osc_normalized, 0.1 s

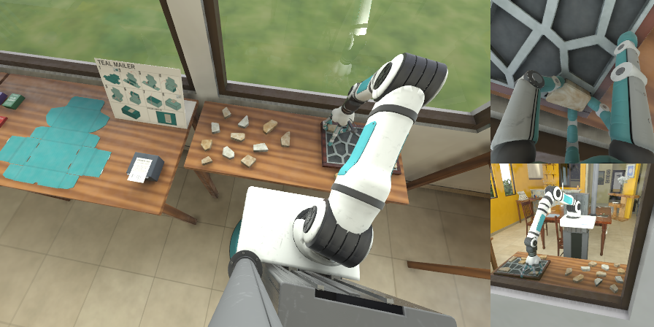R 641 -166 37, 0 0 -100, 47 88 0, 50, tips 0 -34 146, 99 -32 140, 20 28 146, -18 25 146, -92 -30 144. Base. Camera 1 196 894, 38 7 -92, 17 -98 0

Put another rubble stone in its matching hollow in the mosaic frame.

[0.000, -0.001, 0.003, 0.000, 0.000, 0.000, 0.54, 0.000, -0.044, 0.016, 0.000, 0.000, 0.000, 0.028, 0.035, 0.016, -0.028, 0.023, 0.013, 0.000, 0.000, 0.000, 0.000, 0.000, 0.000]
